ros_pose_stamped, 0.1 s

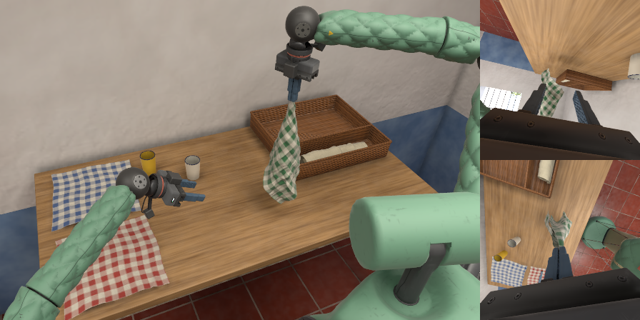R 659 -168 454, 0 0 -100, -91 -41 0, 1. L 679 135 193, 0 -87 -50, 100 0 0, 53. Base. Camera -130 466 1019, 67 -40 -63, -48 -87 4
right_pose: {position: {x: 0.6586, y: -0.1682, z: 0.4538}, orientation: {x: -0.840, y: 0.542, z: 0.000, w: 0.000}}
right_gripper: {position: 0.0007}
left_pose: {position: {x: 0.6793, y: 0.1348, z: 0.1927}, orientation: {x: 0.613, y: 0.612, z: -0.353, w: 0.354}}
left_gripper: {position: 0.0532}
base: {forward: 0.0000, left: 0.0000, turn_left: 0.000}

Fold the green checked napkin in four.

right_pose: {position: {x: 0.6585, y: -0.1682, z: 0.4539}, orientation: {x: -0.840, y: 0.542, z: 0.000, w: 0.000}}
right_gripper: {position: 0.0017}
left_pose: {position: {x: 0.6794, y: 0.1347, z: 0.1926}, orientation: {x: 0.613, y: 0.612, z: -0.353, w: 0.354}}
